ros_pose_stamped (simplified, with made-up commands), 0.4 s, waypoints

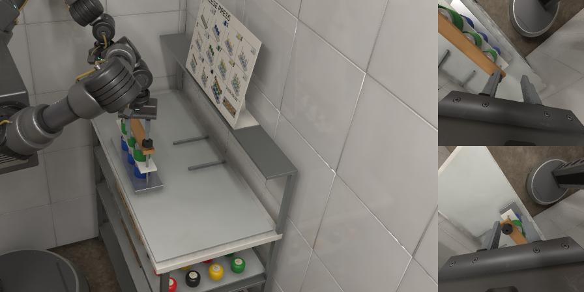R 415 -267 277, 0 0 -100, -90 45 0, 44. L 424 46 277, 1 0 -100, -49 87 -1, 44. Base. Camera -50 -1458 1219, 43 67 -60, 88 -47 9
right_pose: {position: {x: 0.4148, y: -0.2666, z: 0.2768}, orientation: {x: -0.527, y: 0.850, z: -0.001, w: 0.002}}
right_gripper: {position: 0.0437}
left_pose: {position: {x: 0.4235, y: 0.0463, z: 0.2768}, orientation: {x: -0.256, y: 0.967, z: -0.003, w: 0.003}}
left_gripper: {position: 0.0437}
base: {forward: 0.0000, left: 0.0000, turn_left: 0.000}

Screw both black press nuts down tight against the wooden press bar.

right_pose: {position: {x: 0.4079, y: -0.2733, z: 0.2731}, orientation: {x: -0.527, y: 0.850, z: 0.000, w: 0.000}}
left_pose: {position: {x: 0.4140, y: 0.0470, z: 0.2722}, orientation: {x: -0.256, y: 0.967, z: -0.002, w: 0.002}}
